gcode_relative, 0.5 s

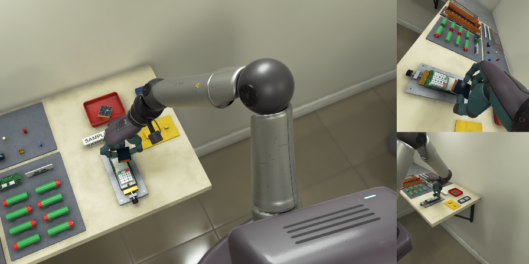R 505 141 54, -11 6 -99, 39 92 1, 19, tips 17 23 107, 17 69 108, 7 45 64, -10 42 57, -22 42 52. Base. Camera -17 304 1089, 39 -31 -87, -58 -81 3

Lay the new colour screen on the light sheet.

G91 G1 X-1.9 Y9.7 Z-16.7 A-0.1 B0.8 C7.3 S3.3
